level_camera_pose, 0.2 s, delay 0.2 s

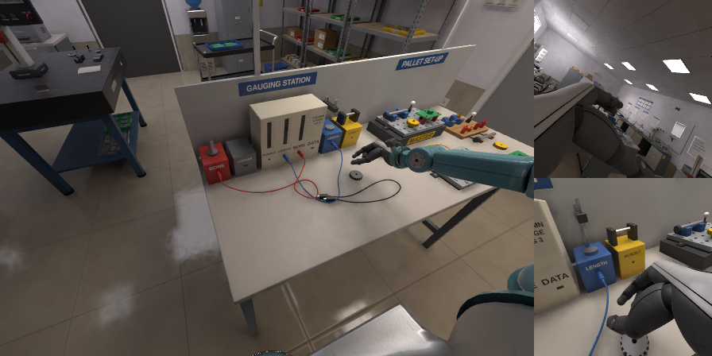R 316 463 562, -67 69 27, 39 2 92, 11, tips 15 29 124, 15 65 125, 6 44 74. L -416 -98 -164, -49 4 87, 82 37 44, 96, tips 15 12 123, 21 -106 124, 4 -106 125. Base. Head -22 45. Camera 534, 0 71 71, 100 0 0
R579616391433569527539502592011t500500500i500500500m500500500 L396475209451504587582537544096t500500500i500500500m500500500 B500500500 E500500

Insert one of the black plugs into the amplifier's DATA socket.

R573617379422562508517510598011
